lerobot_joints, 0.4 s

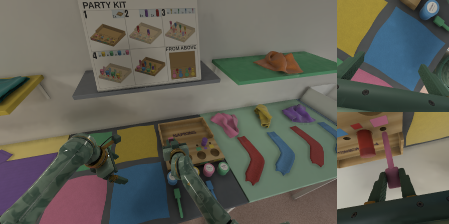R joints 2 -3 -20 94 135 42 24, 518 -118 129, 89 0 -45, 0 100 0, 25. L joints 26 28 -37 110 83 -112 13, 407 123 171, 11 -32 -94, -94 -35 1, 110. Torso joints 445. Base. Head -12 42. Camera 116 -17 709, 73 -16 -67, -21 -98 0
{"right_j1.pos": 1.8, "right_j2.pos": -3.0, "right_j3.pos": -19.8, "right_j4.pos": 93.7, "right_j5.pos": 134.9, "right_j6.pos": 41.7, "right_j7.pos": 24.1, "right_grip.pos": 23, "left_j1.pos": 26.0, "left_j2.pos": 27.9, "left_j3.pos": -37.0, "left_j4.pos": 110.2, "left_j5.pos": 82.8, "left_j6.pos": -111.5, "left_j7.pos": 12.5, "left_grip.pos": 100, "t1.pos": 444.6, "forward.pos": 0.0, "left.pos": 0.0, "turn_left.pos": 0.0, "pan.pos": -12.1, "tilt.pos": 42.0}

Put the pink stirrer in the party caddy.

{"right_j1.pos": 1.9, "right_j2.pos": -3.2, "right_j3.pos": -19.3, "right_j4.pos": 92.0, "right_j5.pos": 134.5, "right_j6.pos": 39.9, "right_j7.pos": 25.5, "right_grip.pos": 13, "left_j1.pos": 26.0, "left_j2.pos": 27.9, "left_j3.pos": -37.0, "left_j4.pos": 110.2, "left_j5.pos": 82.8, "left_j6.pos": -111.5, "left_j7.pos": 12.5, "left_grip.pos": 100, "t1.pos": 444.6, "forward.pos": -0.1, "left.pos": 0.0, "turn_left.pos": 0.0, "pan.pos": -12.1, "tilt.pos": 42.0}
